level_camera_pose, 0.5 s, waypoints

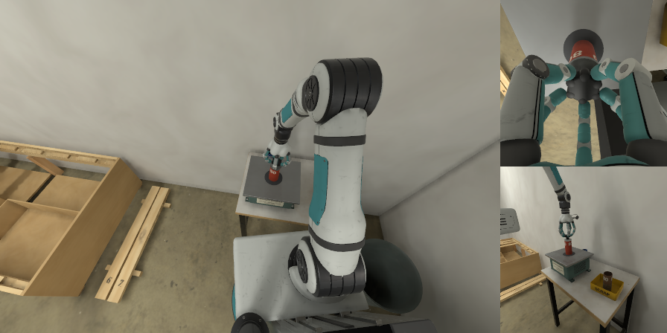R 132 754 556, 0 100 0, 31 0 -95, 46, tips 0 -29 145, 27 -8 145, 18 25 146, -18 27 146, -31 -10 146. Base. Camera 1061, 0 82 57, 100 0 0
R533688389500600500531500405046t500500500i500500500m500500500r500500500l500500500 B500500500

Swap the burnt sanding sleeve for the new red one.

R533689389500600500575500434053t500496500i506498500m502503500r497502500l496499500
